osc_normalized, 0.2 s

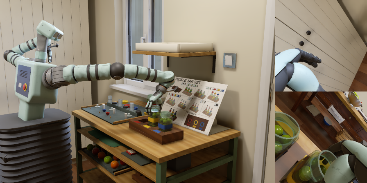R 465 -565 124, 0 0 -100, -99 10 0, 52, tips 12 7 105, 17 71 105, 3 72 105. L 305 467 346, 0 -1 -100, -41 -91 1, 81, tips 13 10 103, 18 -89 104, 3 -90 105. Base. Camera -529 -1642 525, 62 76 -19, 78 -63 -1

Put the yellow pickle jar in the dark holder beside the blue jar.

[-0.001, 0.002, -0.052, 0.000, 0.000, 0.000, 0.07, 0.000, 0.000, 0.000, 0.000, 0.000, 0.000, 0.000, 0.000, 0.000, 0.000, 0.000, 0.000, 0.000, 0.000, 0.000, -1.00, 0.000, 0.000, 0.000, 0.000, 0.000, 0.000, 0.000, 0.000, 0.000, 0.000, 0.000, 0.000]
